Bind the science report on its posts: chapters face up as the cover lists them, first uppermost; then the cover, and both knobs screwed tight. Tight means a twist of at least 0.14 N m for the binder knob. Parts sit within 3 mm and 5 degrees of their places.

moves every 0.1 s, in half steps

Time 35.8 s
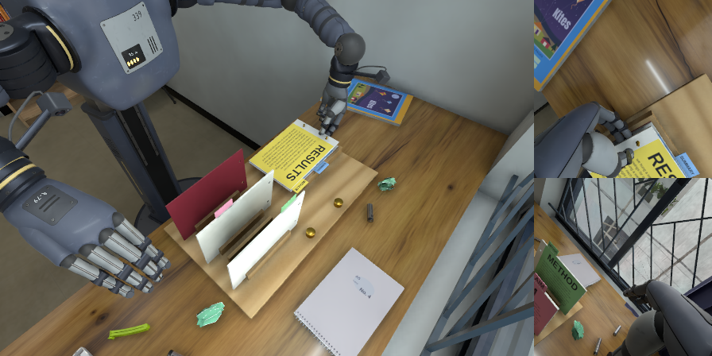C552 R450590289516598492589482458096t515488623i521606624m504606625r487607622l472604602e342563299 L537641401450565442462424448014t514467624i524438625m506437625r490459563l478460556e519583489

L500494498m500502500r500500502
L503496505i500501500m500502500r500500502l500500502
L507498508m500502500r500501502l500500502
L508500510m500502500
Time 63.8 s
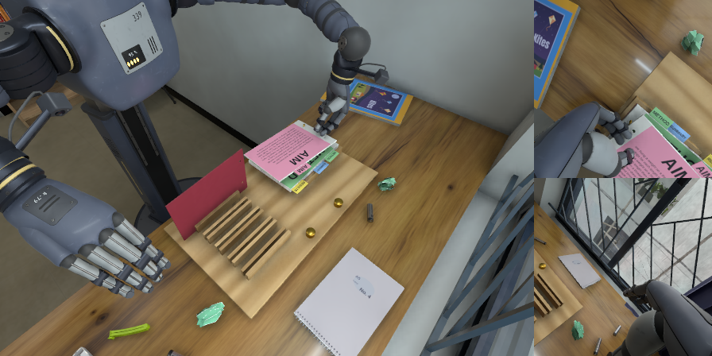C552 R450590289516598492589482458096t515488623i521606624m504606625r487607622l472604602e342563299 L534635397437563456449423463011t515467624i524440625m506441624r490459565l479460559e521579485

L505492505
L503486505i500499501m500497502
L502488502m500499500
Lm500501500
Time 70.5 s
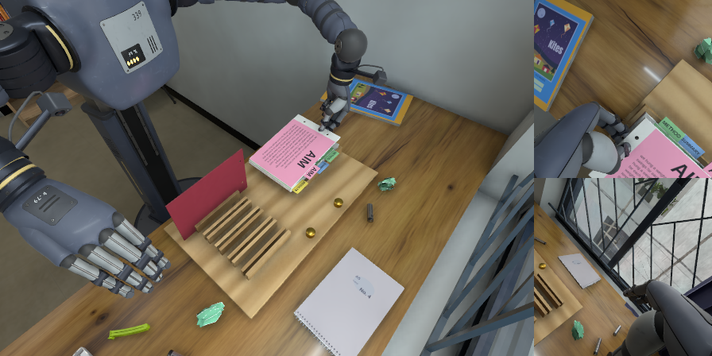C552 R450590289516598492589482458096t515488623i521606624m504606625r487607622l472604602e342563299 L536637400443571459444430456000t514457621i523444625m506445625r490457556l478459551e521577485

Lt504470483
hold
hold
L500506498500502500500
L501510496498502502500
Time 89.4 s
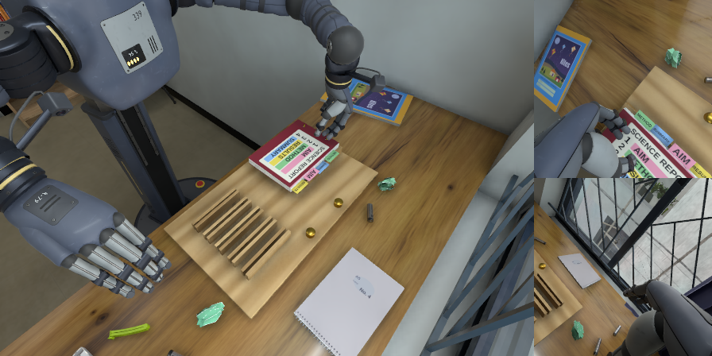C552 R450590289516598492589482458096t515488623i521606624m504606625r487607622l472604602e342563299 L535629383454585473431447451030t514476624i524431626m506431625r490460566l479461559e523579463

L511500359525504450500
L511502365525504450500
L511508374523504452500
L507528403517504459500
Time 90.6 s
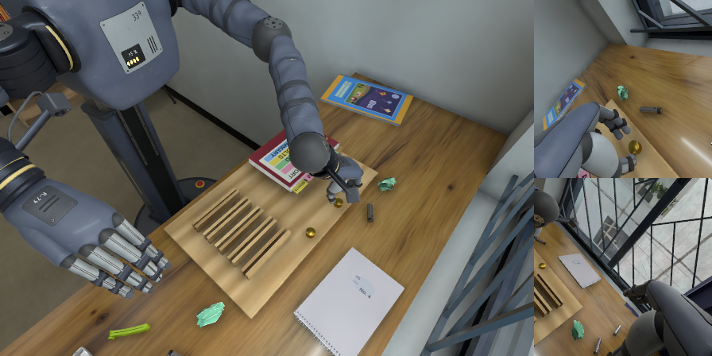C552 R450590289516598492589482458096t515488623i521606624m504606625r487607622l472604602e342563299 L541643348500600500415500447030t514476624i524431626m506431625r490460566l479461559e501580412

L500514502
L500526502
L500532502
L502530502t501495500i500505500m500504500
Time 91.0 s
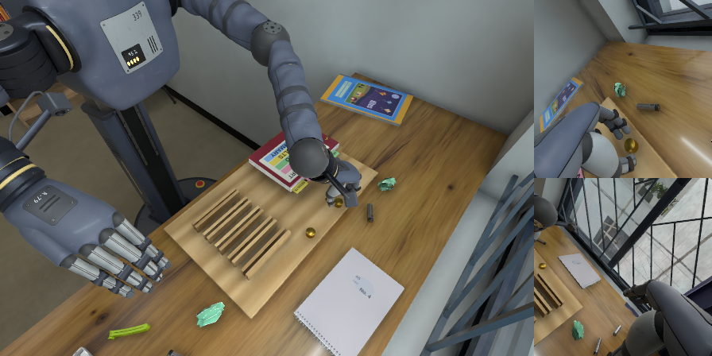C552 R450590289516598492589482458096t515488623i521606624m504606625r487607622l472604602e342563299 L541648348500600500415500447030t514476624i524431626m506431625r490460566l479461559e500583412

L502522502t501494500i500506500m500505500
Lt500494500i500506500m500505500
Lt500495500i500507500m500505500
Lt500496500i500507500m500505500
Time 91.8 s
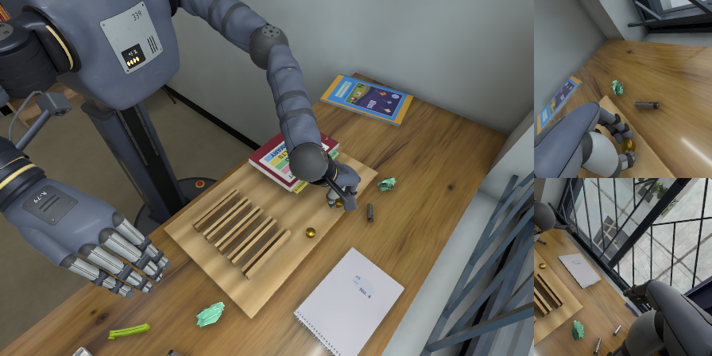C552 R450590289516598492589482458096t515488623i521606624m504606625r487607622l472604602e342563299 L541650348500600500415500447015t515470624i524440627m506439625r490460566l479461559e500584411

L498502500t502479494i498509496m500508497
Lr500500497l501500497
Lt502483494i498511496r500500497
L500500500m499509496r500500497l501499497
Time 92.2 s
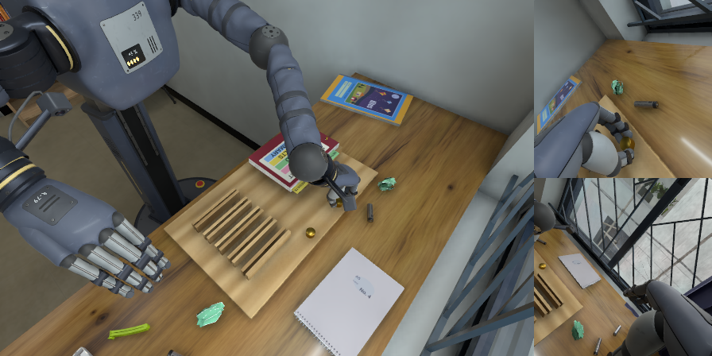C552 R450590289516598492589482458096t515488623i521606624m504606625r487607622l472604602e342563299 L541650348500600500415500447012t515467624i525440626m507439625r490460562l479461556e500584411

L500486500r500500497
L500466500
L502440500i497510497r500499497l500500498
L501424504
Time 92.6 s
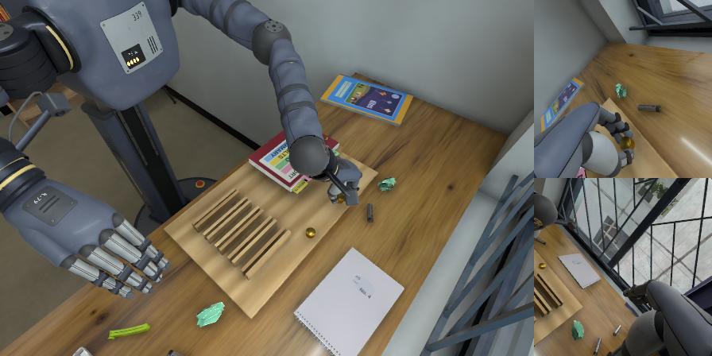C552 R450590289516598492589482458096t515488623i521606624m504606625r487607622l472604602e342563299 L541644348500600500415500447012t514467624i525440626m506439625r491460559l479460554e502581413

L501420523
L500430547500498500500t503484495r499499499l500499498
L500458582500486500500
L502484613500472500500e560486589
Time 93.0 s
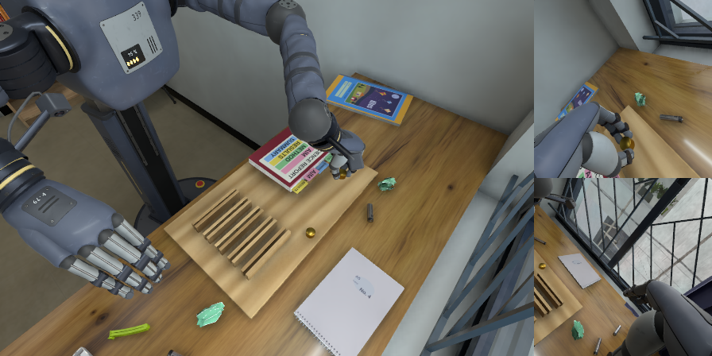C552 R450590289516598492589482458096t515488623i521606624m504606625r487607622l472604602e342563299 L540630358500600500417500444012t515467624i525440626m506439625r490459557l479459551e511575424

L500500629502452502500m500508497r500499499l500499499e551468583
L500502629502438502500e541452576
L500502621502430502500e531452564
Re500502498 L501502609502430500500e522458556
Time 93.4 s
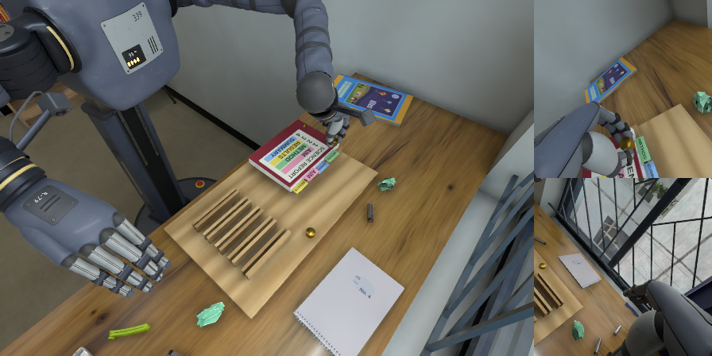C552 R450591289516598492589482458096t515488623i521606624m504606625r487607622l472604602e342564299 L539630384500600499446499416012t515467624i525440626m506439625r490458556l478458551e520567441

Re498498500 L500514576502440500500e512474531
L499528541502454502500e502494509
L500524516502474502500e498500498
hold
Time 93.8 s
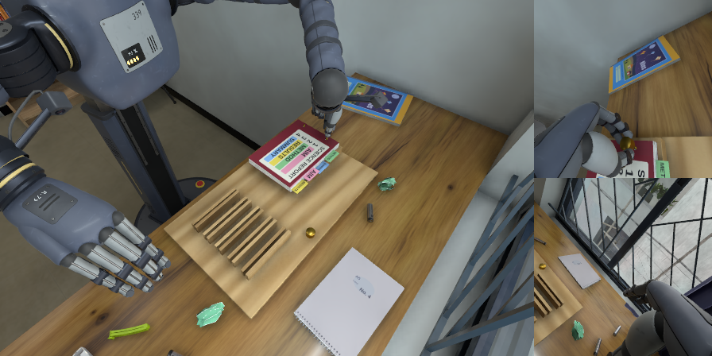C552 R450590289516598492589482458096t515488623i521606624m504606625r487607622l472604602e342563299 L539633395500600500477500403012t515467624i525440626m506439625r490458556l478458551e521564445

hold
hold
L498510502
L498520502e498502491
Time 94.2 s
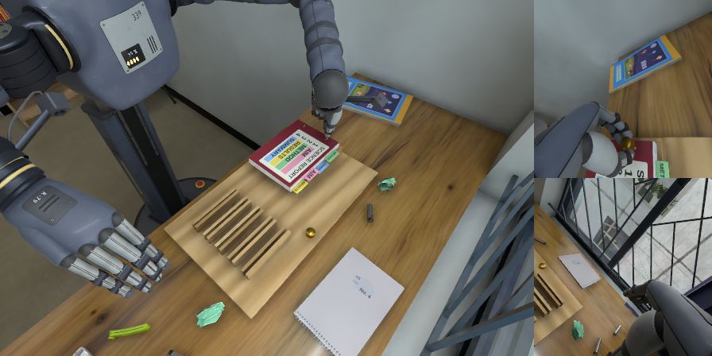C552 R450590289516598492589482458096t515488623i521606624m504606625r487607622l472604602e342563299 L539634395500600500477500403012t515467624i525440626m506439625r490458556l478458551e521564445

L498520500e497496493
L500512498e497494493
L500510502e499498496
L500510502e499500496
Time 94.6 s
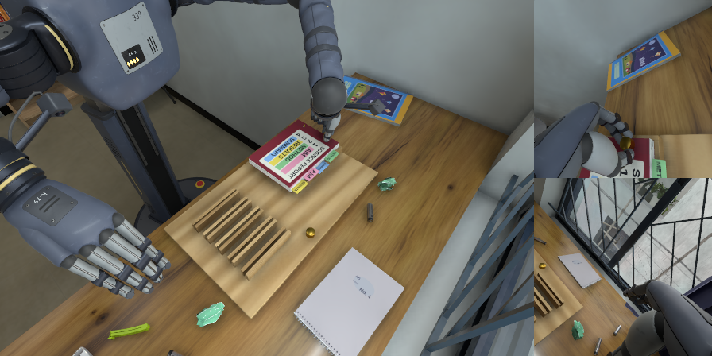C552 R450591289516598492589482458096t515488623i521606624m504606625r487607622l472604602e342564299 L539638395500600500477500403012t515467624i525440626m506439625r490458556l478458551e521563443

L500506500e500502500
Le500500502
hold
hold
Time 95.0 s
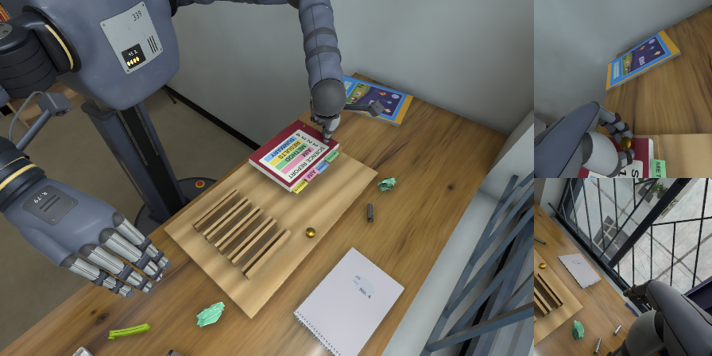C552 R450591289516598492589482458096t515488623i521606624m504606625r487607622l472604602e342563299 L539638395500600500477500403012t515468624i525440626m506440625r490458556l478458551e521563443

L500502500500546500500
L500502500500592500500
L500502500498612500500e513462554
L500502500498614500500
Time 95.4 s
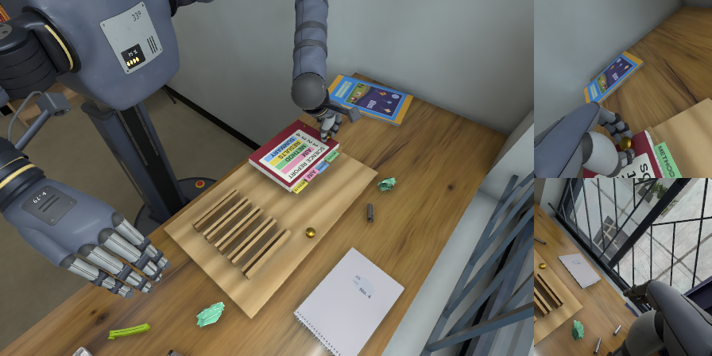C552 R450590289516598492589482458096t515488623i521606624m504606625r487607622l472604602e342563299 L539639395500600500431500428012t515468624i525440626m506440625r490458556l478458551e522559450

L500502500500612500500e511466572
L500502500500612502500
L500502500500612502500e505480589
L500502500500610502500e502500601
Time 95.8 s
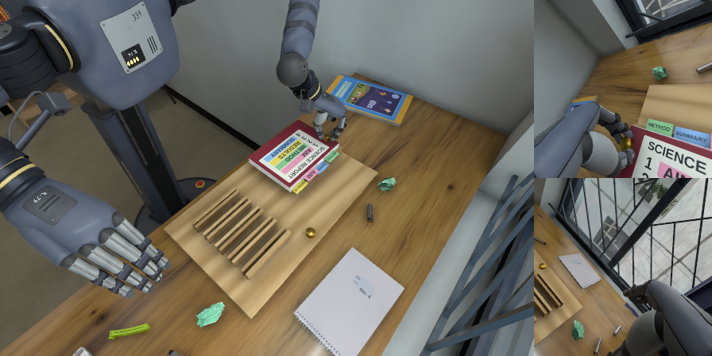C552 R450590289516598492589482458096t515488623i521606624m504606625r487607622l472604602e342563299 L539639395500600500400500503012t515468624i525440626m506440625r490458556l478458551e523553467

L500502500500610500500
L500502500498610500500
L500502502498596502500
L498502502500580502500e491472525
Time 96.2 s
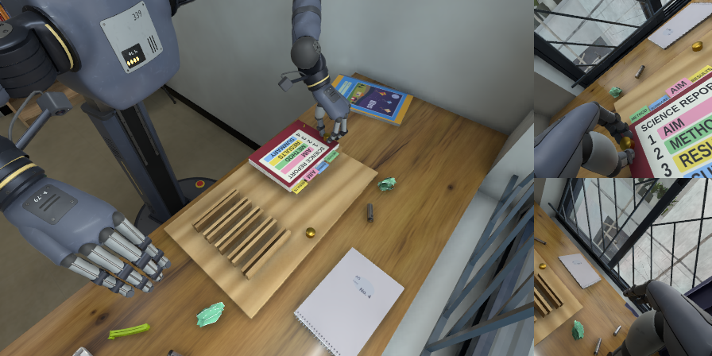C552 R450590290516598492589482458096t515488623i521606624m504606625r487607622l472604602e342563299 L539639396500600500431500572012t515468624i525440626m506440625r490458556l478458551e521553485

L498502500500572502500
L498502500500558502500
L500502500500544500500e496470479
L502502498500538500500e502506500
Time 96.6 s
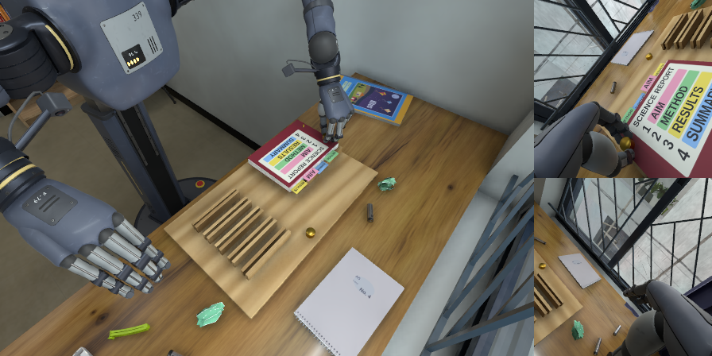C552 R450590289516598492589482458096t515488623i521606624m504606625r487607622l472604602e342563299 L538639396500600500468500595012t515468624i525440626m506440625r490458556l478458551e520544483

L502502498500536500500
L502502500500536500500e506560528
L502502500500538500500i497510496m500506498r500499499e504566528
L502502500500550500500
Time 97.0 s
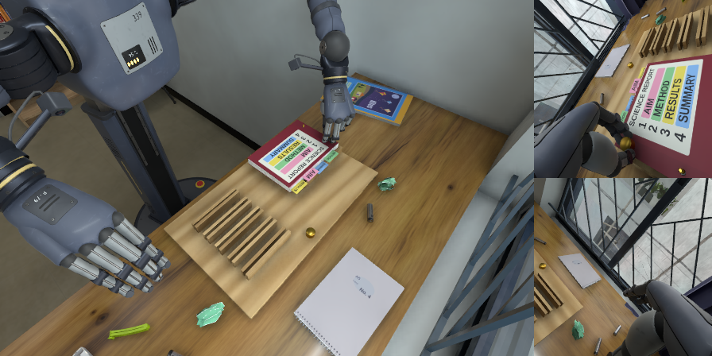C552 R450590289516598492589482458096t515488623i521606624m504606625r487607622l472604602e342564299 L539639395499600500495500600012t516468624i524440626m506440625r490458556l478458551e521555488

L502502500500564498500
L502502500500572500500
L502502500500584500500
L502502500500600500500e510532424
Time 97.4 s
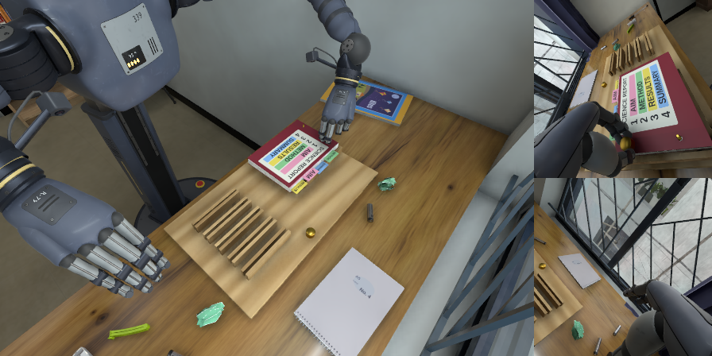C552 R450590289516598492589482458096t515488623i521606624m504606625r487607622l472604602e342564299 L539639395500600500545500589012t516468624i524440626m506440625r490457555l478458550e522567484

L502502500500610500500
L502502500500612498500
L502502500500614498500e495510382
L502502500502614498500
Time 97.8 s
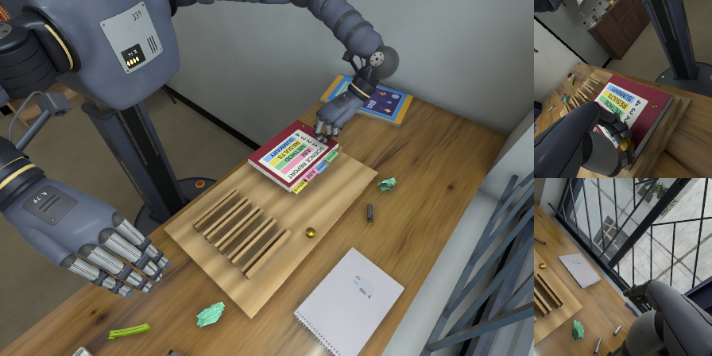C552 R450590289516598492589482458096t515488623i521606624m504606625r487607622l472604602e342563299 L539639395499600499596501528012t516467624i524440626m506440625r490457555l478458550e524571463

L502502500502612498500
L502502500502612498500t500483494e476492405
L502500500501614496500
L502500500501612496500t500484495i499510497m500505498
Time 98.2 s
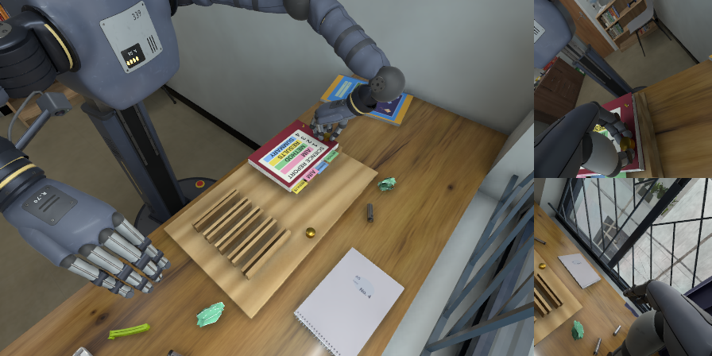C552 R450590289516598492589482458096t515488623i521606624m504606625r487607622l472604602e342563299 L539639395499600499586500449012t515467624i524440626m506440625r490457555l478458550e521570443

L502500500502576498500t500493498i499505499m500503499
L502500500502526498500t501500500i500499500m500500499
L502486500t501502500i499498500m500499500
L502468500500496498500t501503500i499497500m500497500
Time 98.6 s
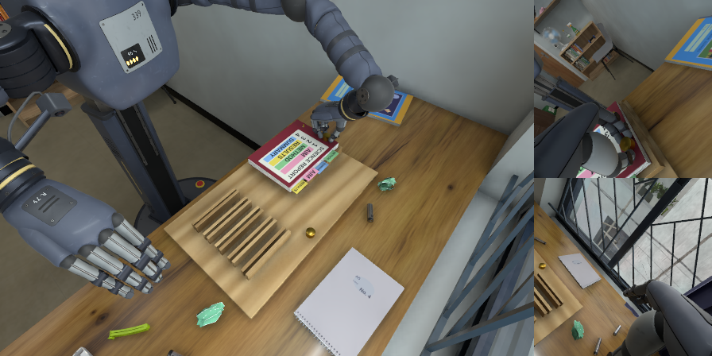C552 R450590289516598492589482458096t515488623i521606624m504606625r487607622l472604602e342563299 L539638395499600500566501424016t515470625i524438626m506438625r490457555l478458550e520569440

L499456487500488498500t500503500i499497500m500497500e499474494
L490460469500474500500t500506500i500493500m500493500r500502502l500501502
L484470449500454500500i500494499r500501503l500501503
L482478435502438500500t500503500r500502507l501502506
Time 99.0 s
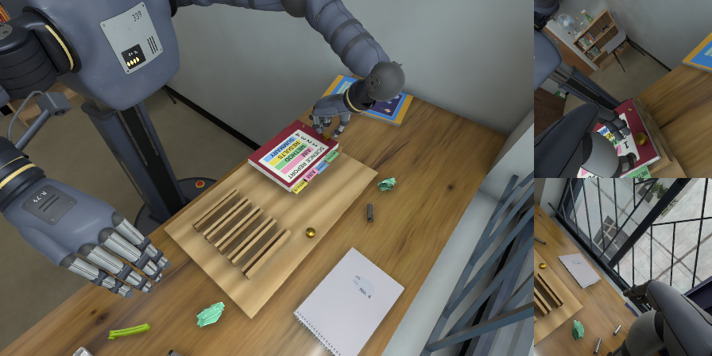C552 R450590289516598492589482458096t515488623i521606624m504606625r487607622l472604602e342564299 L537630389500600500579500439028t516475624i523432626m506432625r490459557l478459552e518566437

L478490422500428500500l500501504
L474498412500426500500
L473502410500426500500r500500502l500500502e475512458
L471502408500428500500m501500500r500500502e476506468
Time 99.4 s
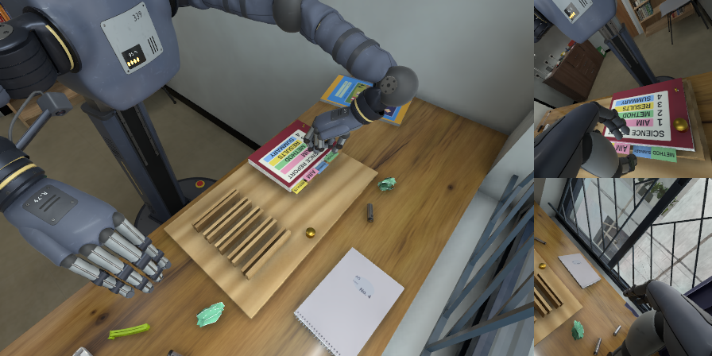C552 R450590289516598492589482458096t515488623i521606624m504606625r487607622l472604602e342564299 L533629371499600501599501488030t515476624i523430625m506431625r490460563l478460557e513570426

L474502406498426498500r500500502e488504481
L474502406498426498500r500500502l500500502e493504492
L473502408498426500500e499500496
L473504410498426500500
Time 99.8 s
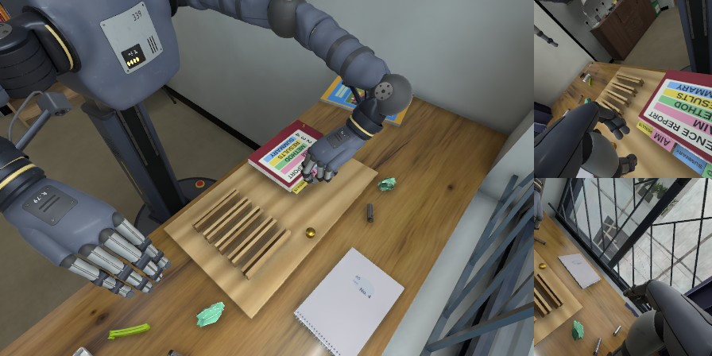C552 R450590289516598492589482458096t515488623i521606624m504606625r487607622l472604602e342563299 L527629351499600501591500541030t515476624i523430625m507431625r490460566l478460559e511571422

L473506410498426500500l501501501
L474508412498426500500
L479516430498426498500e510488508
L484526449498428498500e515482518
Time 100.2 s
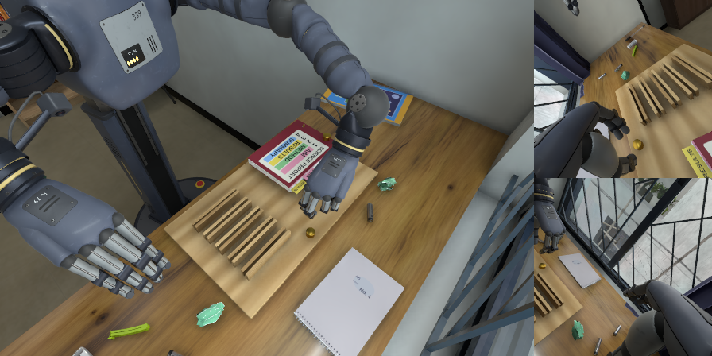C552 R450591289516598492589482458096t515488623i521606624m504606625r487607622l472604602e342563299 L523631333499600501556500583030t515476624i523430625m507431625r490460566l479461560e511570422

L490536469498438500500e511484515
L494542482498452500500
L498544491498472498500
L498544498498488498500
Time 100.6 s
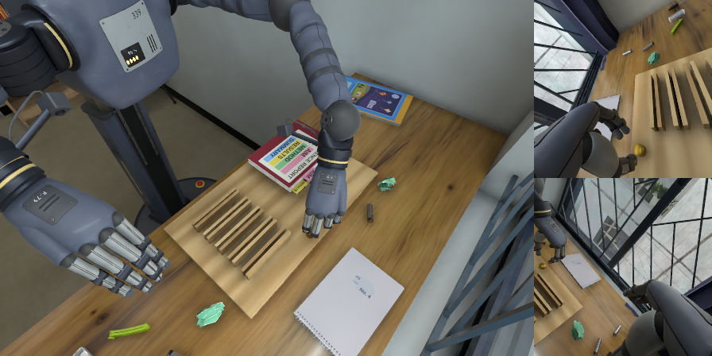C552 R450590289516598492589482458096t515488623i521606624m504606625r487607622l472604602e342563299 L521639328499600500524500597030t515476624i523430625m507431625r490460566l479461560e512568424

L500530500
L500514502
hold
hold
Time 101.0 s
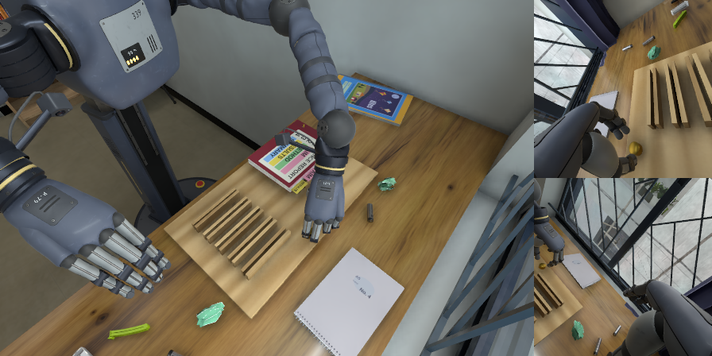C552 R450590289516598492589482458096t515488623i521606624m504606625r487607622l472604602e342563299 L521643328500600500522500597030t516476624i523430625m507431625r490460566l479461560e512570424

L502514500
L502530498
L502536500
L504532501t499495500i501503500m500505500
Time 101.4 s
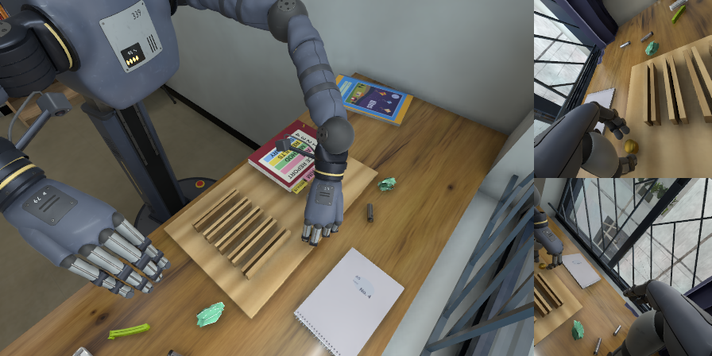C552 R450590289516598492589482458096t515488623i521606624m504606625r487607622l472604602e342563299 L522648328500600500523500597030t515476624i523430625m507431625r490460566l479461560e511574423

L502520500i501504500
Lt500495500i500504500m500506500
Lt500495500i500504500m500506500
Lt500494500i500504501m500506500
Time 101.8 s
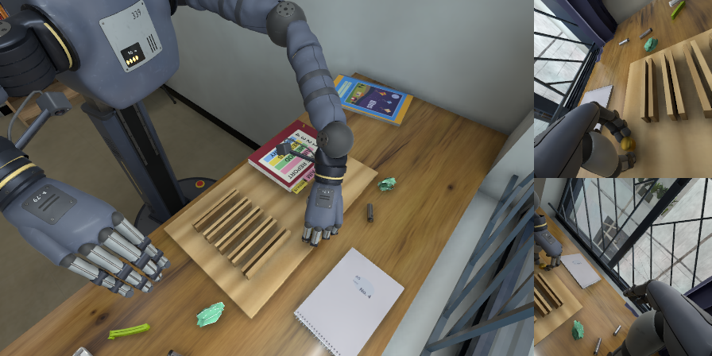C552 R450590289516598492589482458096t515488623i521606624m504606625r487607622l472604602e342563299 L522650328500600500522500597021t515472625i524435625m507438626r490460566l479461560e510576423

Lt500493499i500504500m500506499
Lt500492499i500506500m500506500
Lt500496499i500506500m500501500
Lt500493498i499502499m499502499
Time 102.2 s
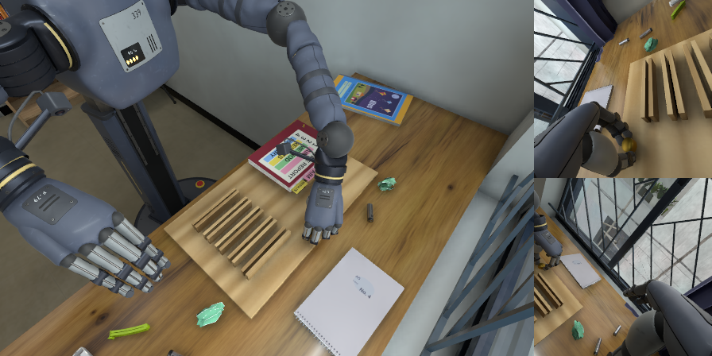C552 R450590289516598492589482458096t515488623i521606624m504606625r487607622l472604602e342563299 L522650328500600500522500597015t515471625i524439626m507443626r490460566l479461560e510576423

Lt501486496i499504498m499504497r500500498l500499498
Lt502479494i498506497m499507496r500500497l501500497
Lt502479493i499508497m500508496l501500497
Lt502480494i498509497r500500497l501500497
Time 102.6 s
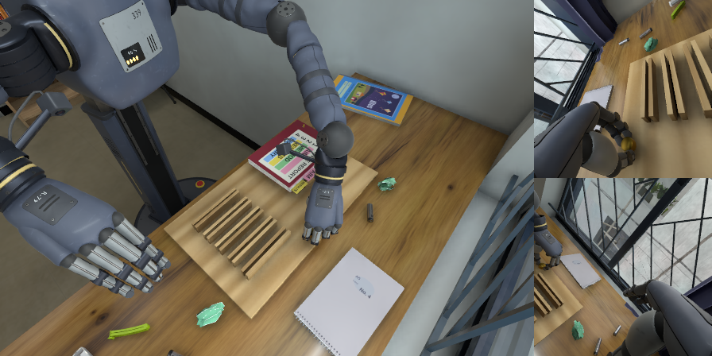C552 R450590289516598492589482458096t515488623i521606624m504606625r487607622l472604602e342563299 L522650328500600500522500597013t515469625i524439625m506443625r490460563l479461557e510576423

Lr500500497
L498500500r500500497l500500498
L500490500r500500497l500500498
L500476500
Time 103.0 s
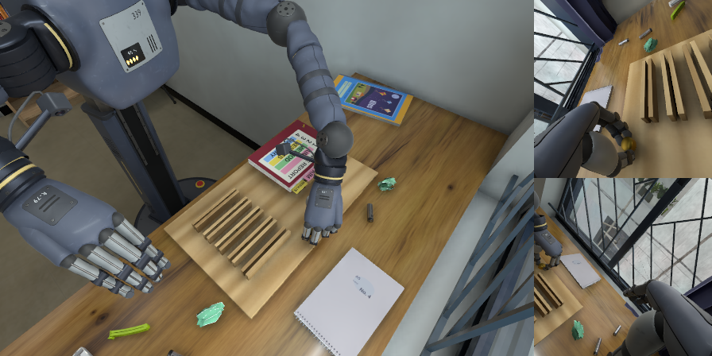C552 R450590289516598492589482458096t515488623i521606624m504606625r487607622l472604602e342563299 L522650328500600500523500597013t515469625i524439625m507443625r491460560l479461554e510576423

L502460500r499499497l500499498
L500450502e509460504
L499442504
L501440506500498500500r500499499l500499499
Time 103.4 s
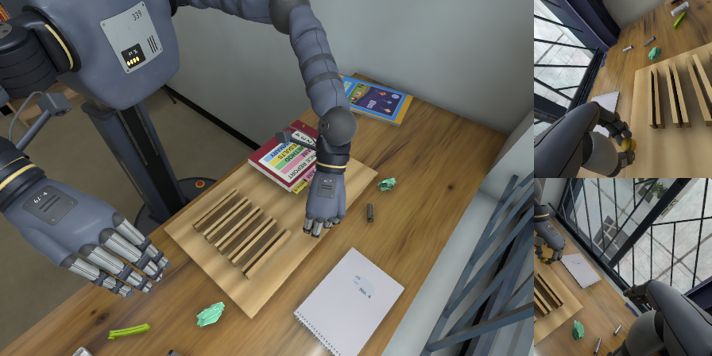C552 R450590289516598492589482458096t515488623i521606624m504606625r487607622l472604602e342563299 L522640328500600500523500597013t515469625i524439625m507443625r490460557l479460552e512568424

L503446523500484500500
L505458544500466500500
L502472556500452502500t502482494r500498499l500499499e506386540
L499484559502442502500
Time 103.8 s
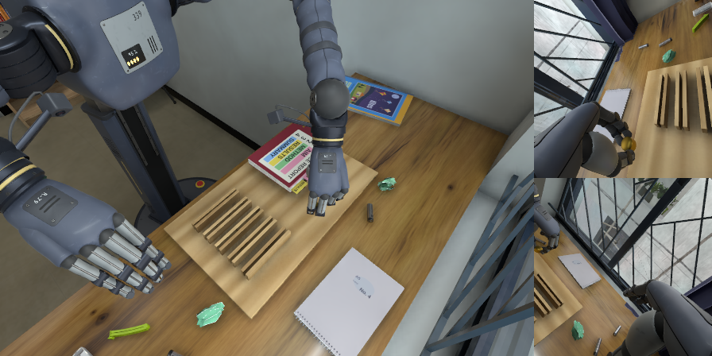C552 R450590289516598492589482458096t515488623i521606624m504606625r487607622l472604602e342563299 L522631336500600500501500600013t515469625i524439625m507443625r490458556l478459551e515551432

L500490555502444502500
L501494543502458500500e441400473
L503500533502468500500e464446486
L504502529502472500500e489476504
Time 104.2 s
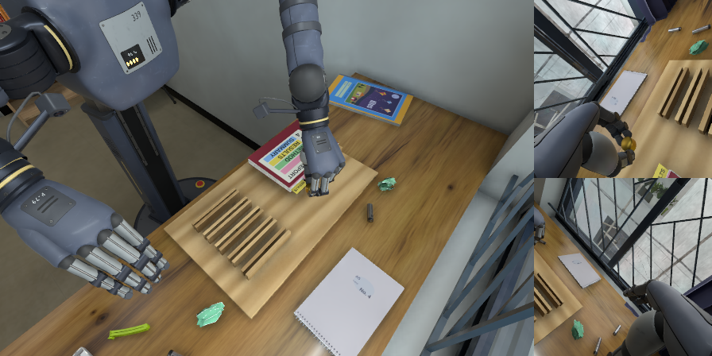C552 R450590289516598492589482458096t515488623i521606624m504606625r487607622l472604602e342563299 L522630346500600500469500595012t515469625i524439625m507443625r490457556l478458551e505529428

L506502530500474502500e499486512
L504500529500474500500e506492518
L500500527500474500500e517502526
L501500543500460500500e538518549
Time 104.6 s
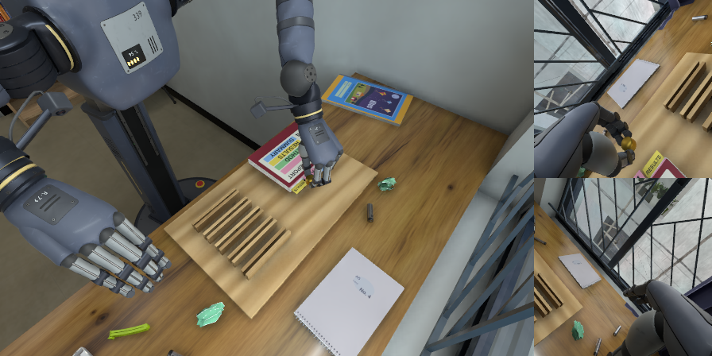C552 R450590289516598492589482458096t515488623i521606624m504606625r487607622l472604602e342563299 L523630352500600500451500587012t515469625i524439625m507443625r490457556l478458551e507528432

L505500571500436500500e555536574
L509498590500420500500e557552578
L508500594500416500500e549562568
L506500593502416500500e532546548
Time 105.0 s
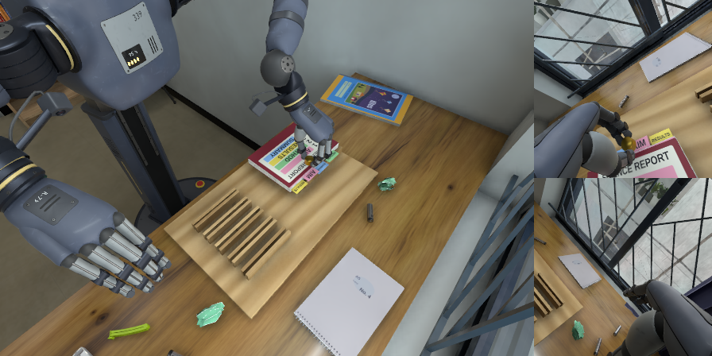C552 R450590290516598492589482458096t515488623i521606624m504606625r487607622l472604602e342564299 L523630369500600499414500551012t515469625i524439625m507443625r490457556l478458551e517538448

L504500593502416500500
L504500593502416500500
L506502595504416501500e504502511
L506504592504416501500e503504507
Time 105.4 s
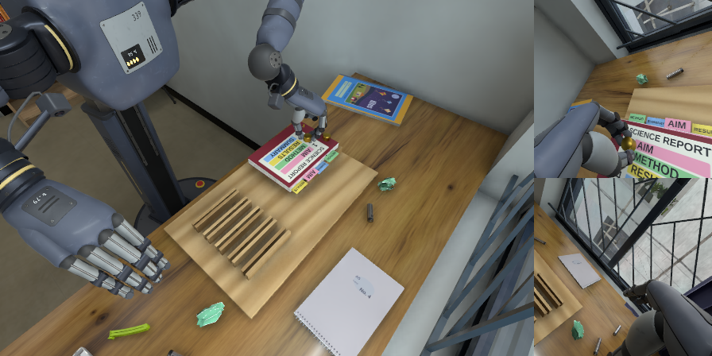C552 R450590289516598492589482458096t515488623i521606624m504606625r487607622l472604602e342563299 L524629389500600499400500491012t515469625i524439625m507443625r490457556l478458551e519541454

L505504587502416500500e504504511
L504506575502416502500e504510509
L503508560503416503500e505516503
L501516543503426503500e505522495
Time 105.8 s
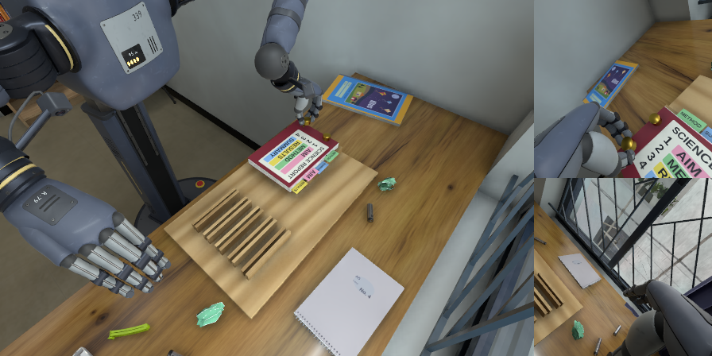C552 R450590289516598492589482458096t515488623i521606624m504606625r487607622l472604602e342563299 L524630405500600499424500435012t515469625i524439625m507443625r490457556l478458551e520543456

L500522529502444500500
L500520516502466500500
L501508506502486500500
L500502500500496500500
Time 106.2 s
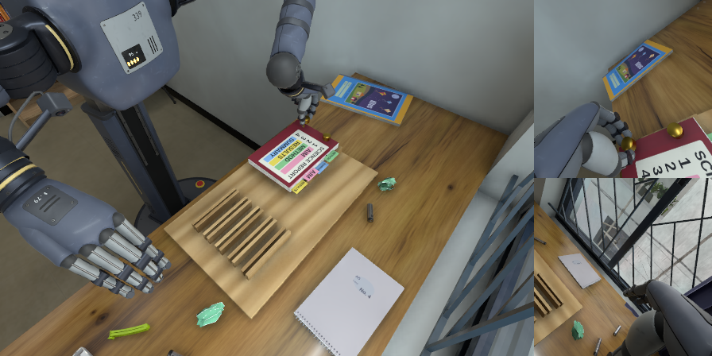C552 R450590289516598492589482458096t515488623i521606624m504606625r487607622l472604602e342563299 L524634409500600501445500416012t515469625i524439625m507443625r490457556l478458551e521547455

hold
hold
L498504502
L495514503
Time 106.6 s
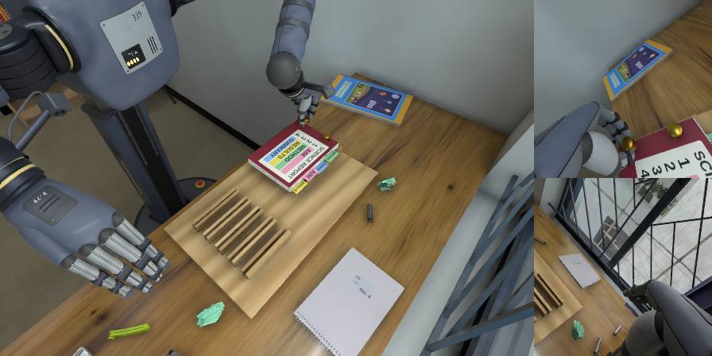C552 R450590289516598492589482458096t515488623i521606624m504606625r487607622l472604602e342563299 L524634409500600500445500416012t515469625i524439625m507443625r490457556l478458551e521547455

L495518505
L495516503
L498512502
L500512500
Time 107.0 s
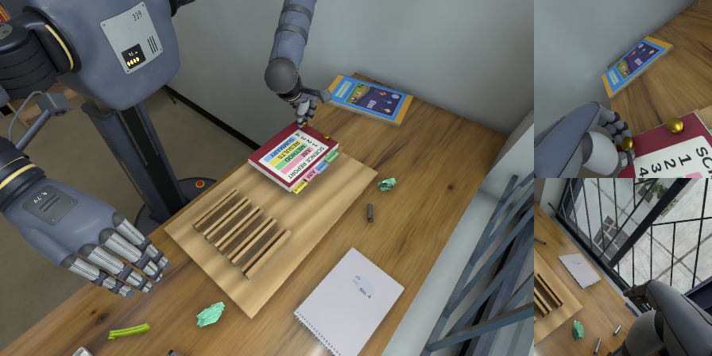C552 R450590289516598492589482458096t515488623i521606624m504606625r487607622l472604602e342563299 L523638409500600500445500416012t515469625i524439625m507443625r490457556l478458551e522549454

L500508500
hold
hold
R509506516500496500500t500505501i500496501m500495500r500495500l500497502 L502502500500546500500
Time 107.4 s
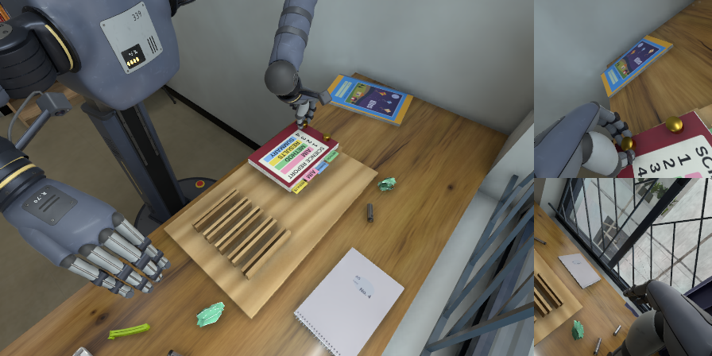C552 R450590289516598492589482458096t515488623i521606624m504606625r487607622l472604602e342563299 L523638409500600500445500416013t515469625i524439625m507443625r490457556l478458551e522550454

R516514530498490498500t500512501i500488501m500488500r500488500l500491505 L504502501500594502500e509504553
R522518542499486496500t500512501i500486501m500488500r500488500 L504500501498612502500e514516587
R526520549499482496500t500512500i500489500m500488500r500488500l501491504 L503502503498612500500t500482494e510526603
R529522554497482493500t500512500i500489500m500488500r500488500l501490503 L504502501498612500500e503528617
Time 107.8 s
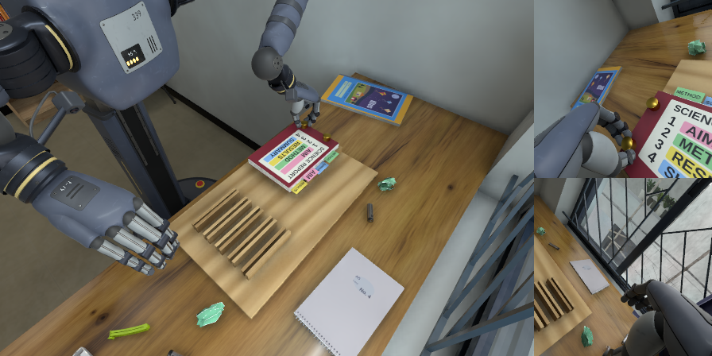C552 R454594297519598493592480467075t515502624i521591626m504593625r488593622l472595607e343564298 L524639410500600500403500475013t516469625i524439625m507443625r490457556l478458551e523552470

R531526556497482493500t500512500i500489500m500488500r500488500l500490502 L502500498500612500500e493528625
R532528558497480493500t500512500i500489500m500488500r500488500l500488501 L502500498500612500500e481526625
R532526560499480494500t500511500i500488500m500488500r500488500l500488500 L502500498498612500500
R528526557499482496500t500510500i500488500m500488500r500488500l500489500 L500500500498606500500
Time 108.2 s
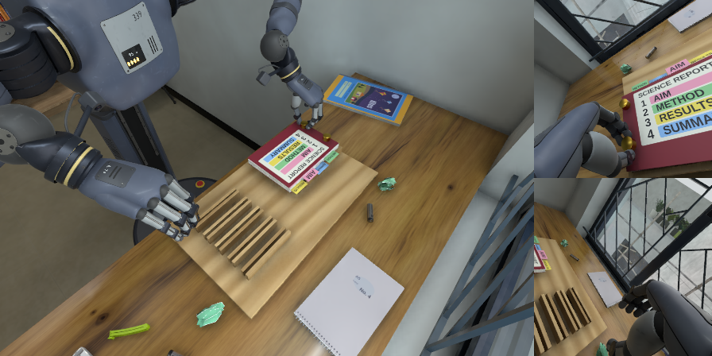C552 R461600310525597495595475480045t515517624i521576626m504577625r488577622l472579609e348565296 L524639409499600501416499555013t515469625i524439625m507443625r490457556l478458551e519556495

R527524553499482496500t500509500i500487500m500488500r500488500l500489500 L500502500500600500500e478470553
R522520540499486496500t500509500i500487500m500488500r500488500l500489500 L500502498500580500500
R515514526501492496500t500510500i500493500m500489500r500494500l500489500 L500500498498554502500
R510510521501494496500t500510500i500494500m500494500r500494500l500494500 L500500500500538502500
